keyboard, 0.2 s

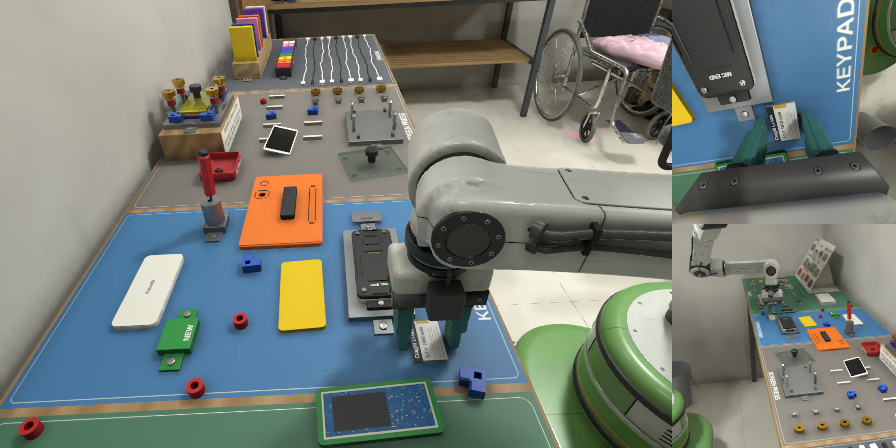R 90 393 298, 0 100 0, 100 0 3, 48. Base. Camera 1208, -3 61 79, 100 4 0

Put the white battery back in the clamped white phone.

> a1 f1 x8
